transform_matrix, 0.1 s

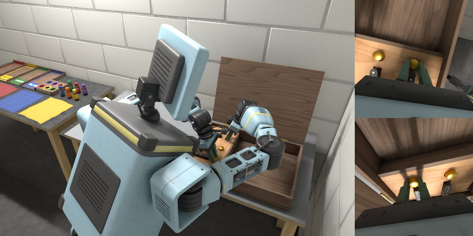R 578 -23 73, -12 33 -94, -94 -35 -1, 22. L 407 -77 75, 12 -32 -94, -94 -35 0, 22. Base. Camera -277 -628 891, 54 63 -56, 74 -67 -3
right matrix: 0.331 -0.936 -0.119 0.578 -0.875 -0.351 0.333 -0.023 -0.353 -0.006 -0.935 0.073; gripper: 0.022
left matrix: 0.327 -0.937 0.121 0.407 -0.883 -0.348 -0.315 -0.077 0.337 -0.004 -0.941 0.075; gripper: 0.022
base: 0.000 0.000 0.000

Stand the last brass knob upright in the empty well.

right matrix: 0.331 -0.936 -0.119 0.578 -0.878 -0.351 0.325 -0.023 -0.346 -0.003 -0.938 0.070; gripper: 0.001
left matrix: 0.326 -0.937 0.121 0.407 -0.883 -0.348 -0.315 -0.077 0.338 -0.004 -0.941 0.072; gripper: 0.000
